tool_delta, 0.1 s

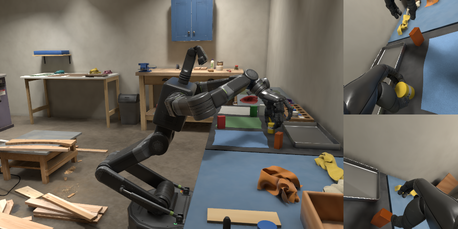R 470 321 1226, 20 97 -16, 74 -26 -62, 52, tips 15 13 124, 23 81 126, 6 80 125, -10 40 66, -21 39 60. L 510 414 1432, 0 100 0, -51 0 86, 29, tips 15 -22 124, 24 -67 125, 6 -65 125, -9 -41 57, -21 -41 52. Base. Camera 459, 0 24 97, 100 2 0

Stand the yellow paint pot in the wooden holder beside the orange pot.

R500500500500500500501t500499500i500500500m500500500r500500500l501500500 L500500466500499498485t501485496i499508498m501507498r499499499l500500500
